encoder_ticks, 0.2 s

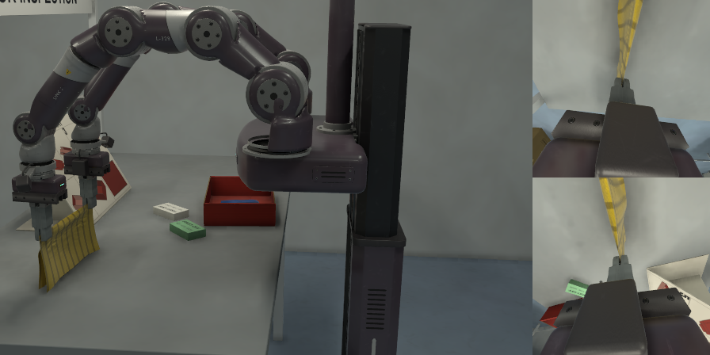R joints -15 52 19 72 0 36 -70, 523 -69 123, 0 0 -100, 100 -10 0, 2. L joints -4 49 29 63 0 39 -91, 544 152 124, 1 0 -100, -100 9 -1, 2. Torso joints 788. Base. Camera 7 1346 580, 6 -96 -26, -100 -7 1
1882,2643,2267,2868,2046,2461,1257,2,1999,2604,2374,2763,2049,2494,1013,2,788,0,0,2048

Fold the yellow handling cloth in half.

1881,2624,2263,2877,2045,2476,1258,4,1999,2585,2371,2774,2048,2507,1013,4,788,0,0,2048
